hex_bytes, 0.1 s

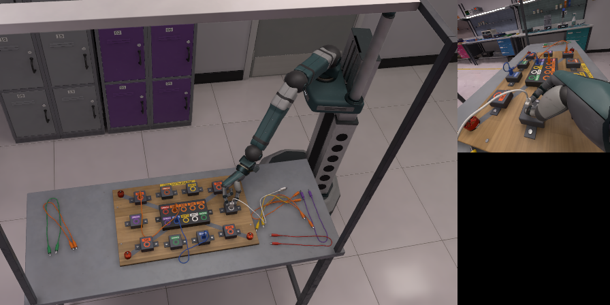R 189 1782 1187, 13 66 -74, -99 5 -14, 4, tips 14 34 124, 16 60 125, 7 45 62. Base. Camera 1846, 8 77 63, 100 -10 0

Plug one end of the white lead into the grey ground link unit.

80880880A800800800FFF800800800800800800800800800800800800
